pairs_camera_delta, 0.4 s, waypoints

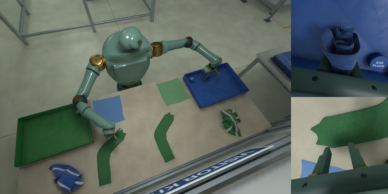R -234 284 998, -4 45 89, -66 66 -36, 38. L 586 -210 1295, -5 46 88, -94 28 -20, 26. Base. Camera 1094, 4 -46 -89

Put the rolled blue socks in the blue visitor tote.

R: position x=+0 y=+0 z=+0 | L: position x=-1 y=+2 z=+3 rotation rx=-0.1 ry=+0.1 rz=-0.1 grip=-1 | base forward=+0 left=+0 turn_left=+0.0
